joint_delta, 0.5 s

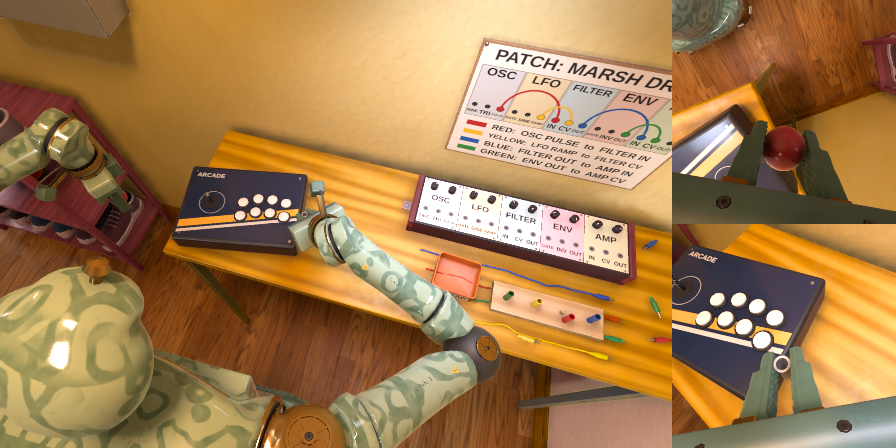R joints 74 49 -63 125 -143 73 8, 525 -100 123, 50 51 -70, 71 -71 -1, 13. L joints 97 61 -69 116 -134 134 148, 451 291 164, -1 0 -100, 61 79 -1, 32. Torso joints 241. Base. Camera 141 -281 897, 44 13 -89, 24 -97 -2

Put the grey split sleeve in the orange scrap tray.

R399718577548561398532497 L501500499500499501500468 B500500500
